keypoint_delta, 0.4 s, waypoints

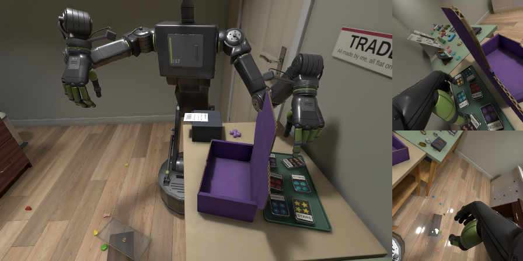R -336 268 576, 3 97 24, -13 24 -96, 36, tips 15 21 124, 21 72 125, 4 72 125, -12 73 122, -28 75 109. L 280 346 440, 0 100 0, 14 0 99, 56, tips 15 1 124, 15 -95 125, 6 -44 74, -10 -40 66, -22 -39 60. Base. Camera 481, 0 56 83, 100 0 0

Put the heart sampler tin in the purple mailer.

R500500500501499505500501496t500500500i500500500m500500500r500499500l500500500 L487565457493498503440497532i500501500m500500500r500500501l500500500 B500500500
